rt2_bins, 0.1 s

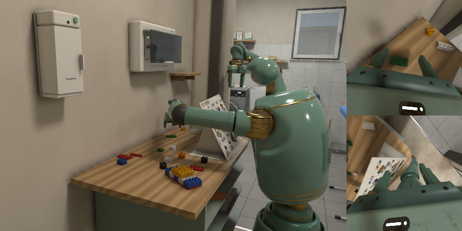R 433 -271 1140, 0 1 -100, -49 -87 0, 77. L 716 -13 892, 51 -53 -68, -72 -69 0, 81. Base. Camera -188 1291 1276, 56 -81 -20, -82 -57 2

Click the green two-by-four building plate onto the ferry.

0 128 128 128 128 128 128 76 128 128 127 128 128 128 66 128 128 128
